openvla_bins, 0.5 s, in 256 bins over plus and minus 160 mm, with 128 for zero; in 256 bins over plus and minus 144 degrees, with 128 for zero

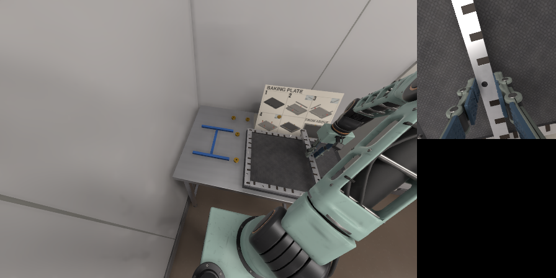R 526 76 701, -1 63 78, -98 -17 13, 26. Base. Head 12 52. Camera 715, 0 -61 -79

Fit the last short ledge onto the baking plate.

216 145 117 128 128 128 3 128 128 128 128 128
